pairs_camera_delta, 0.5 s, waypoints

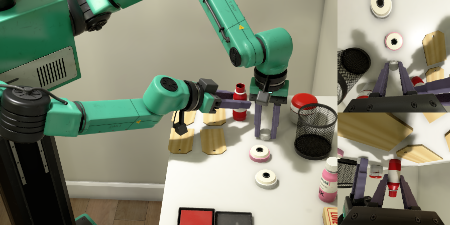R 174 -29 1204, 82 4 57, -47 -51 72, 32. L 225 46 1160, 5 80 60, -97 -10 22, 25. Camera 763, -5 -80 -60

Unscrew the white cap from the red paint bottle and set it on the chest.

R: position x=-1 y=+0 z=+0 rotation rx=+0.0 ry=+0.0 rz=-0.1 grip=+30 | L: position x=+0 y=+3 z=+3 rotation rx=+0.0 ry=+0.0 rz=+0.0 grip=+21
